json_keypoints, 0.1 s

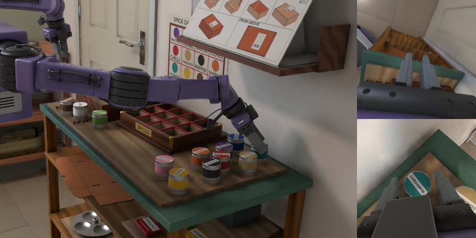R 673 -526 910, 49 -40 -77, -63 -77 0, 68. L 479 395 1004, 19 7 -98, 98 8 20, 18. Base. Camera -349 -1414 1466, 59 73 -35, 79 -61 5
{"right": {"points": [613.7, -477.9, 1002.7, 701.0, -492.3, 910.4, 645.2, -560.6, 910.4]}, "left": {"points": [455.7, 386.4, 1121.1, 497.6, 396.6, 1007.5, 460.5, 393.4, 999.9]}, "base": [0.0, 0.0, 0.000]}

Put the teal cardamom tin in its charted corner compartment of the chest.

{"right": {"points": [613.8, -478.4, 1002.1, 692.6, -503.0, 909.8, 654.0, -550.4, 909.7]}, "left": {"points": [455.6, 386.4, 1121.1, 497.5, 396.6, 1007.5, 460.4, 393.4, 999.9]}}
